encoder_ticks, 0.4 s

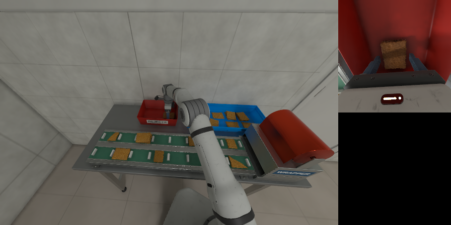R joints -46 60 53 0 67 111, 560 516 52, -1 -1 -100, 90 43 -1, 82. Torso joints 490. Base. Head 29 44. Camera -4 191 686, 63 36 -69, 49 -87 0
1526,2730,2655,2047,2813,3307,82,490,0,0,2048,2383,2544

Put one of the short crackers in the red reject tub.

1513,2624,2737,2047,2837,3320,82,490,0,0,2048,2383,2544
